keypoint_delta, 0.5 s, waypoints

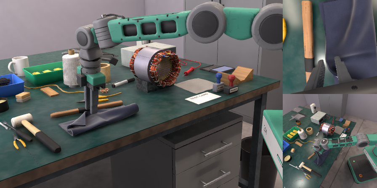R -194 401 1016, -11 98 15, 60 19 -78, 26. Camera 1194, -1 33 94, 100 5 0

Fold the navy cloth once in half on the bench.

R488500483477492510498502502
